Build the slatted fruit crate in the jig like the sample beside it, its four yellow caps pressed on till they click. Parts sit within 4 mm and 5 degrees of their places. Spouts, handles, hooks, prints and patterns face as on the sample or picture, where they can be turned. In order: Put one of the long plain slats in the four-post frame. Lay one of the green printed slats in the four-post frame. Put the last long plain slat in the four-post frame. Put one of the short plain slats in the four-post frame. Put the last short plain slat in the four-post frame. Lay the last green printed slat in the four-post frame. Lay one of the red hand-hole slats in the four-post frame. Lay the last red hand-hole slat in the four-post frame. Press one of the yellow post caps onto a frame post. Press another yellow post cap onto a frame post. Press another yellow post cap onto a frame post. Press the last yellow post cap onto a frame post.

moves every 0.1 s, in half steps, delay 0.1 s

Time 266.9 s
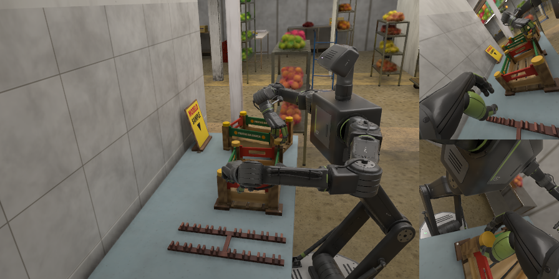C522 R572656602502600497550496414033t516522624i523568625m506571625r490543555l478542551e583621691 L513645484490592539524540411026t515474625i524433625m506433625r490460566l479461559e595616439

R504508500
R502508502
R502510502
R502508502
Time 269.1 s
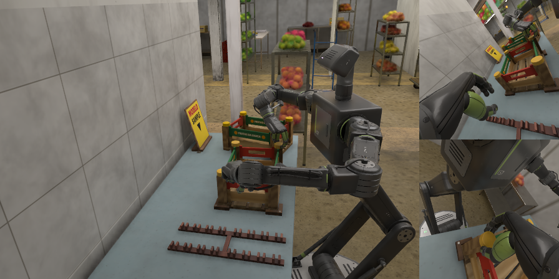C522 R572661602502600497550496414032t515521624i524566624m507570624r490543555l478542551e583623691 L513645484490592539524540411026t515474625i524433625m506433625r490460566l479461559e594616439

R504498502
R502496502
R502494502t505540485i497482494
R502492502t504532489i497485495m499484494
R502490502t504537487i497483494m499482493
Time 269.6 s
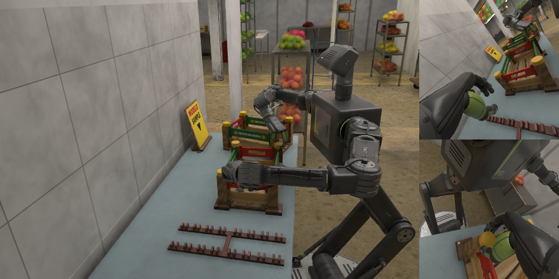C522 R572661602502600497550497414032t515521624i524566625m507570624r490543555l478542551e584623691 L513645484490592539524540411026t515474625i524433625m506433625r490460566l479461559e595616439

Rt505541484i497481493m499479491
R504492500t505543483i497479493m499478491
R504492500
hold
Rt504533489i497484494m498483493
R504498502t501512498i499495499m499494498
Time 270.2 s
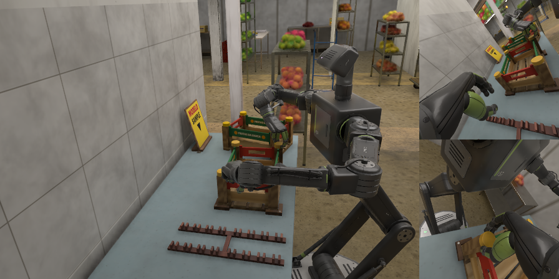C522 R572660602502600497550497414032t515521624i524567625m507570625r490543555l478542551e584622691 L513645484490592539524540411026t515474625i524433625m506433625r490460566l479461559e595616439

R504502502t500499500i500501500m500501500
Rt500497500i501503500m501503500
R502496502t500496500i500505500m501505500
R502478502t501488500i500516500m501515500r500498504l500498504
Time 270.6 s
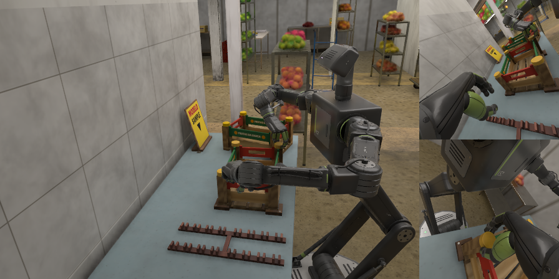C522 R572661602502600497550496414037t514518624i524568625m507572625r490543555l478542551e584623691 L513645484490592539524540411026t515474625i524433625m506433625r490460566l479461559e595616439

R500456502t501490500i500514500m500512500r500499503l500499503
R496434510498500498500t501494500i500510500m499507500r500498507l501498506
R492420522494500496500t501500500m499500500r500499504l501500503
R481424544488500494500t500502500l500500503
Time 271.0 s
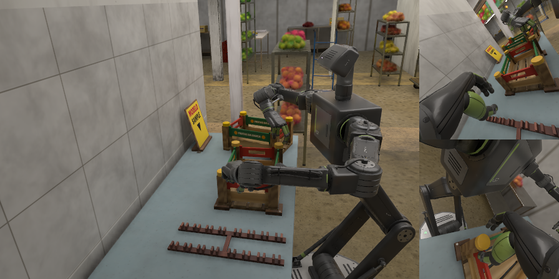C522 R571652603502600496550496414060t515508624i524583625m507585625r490541559l478540554e583620691 L513645484490592539524540411026t515474625i524433625m506433625r490460566l479461559e595616439

R471436562482500490500r500500502l500500502
R467448572480500488500r500500502
R467454574480500488500r500500502
R471458566482500490500r500500502l501500501
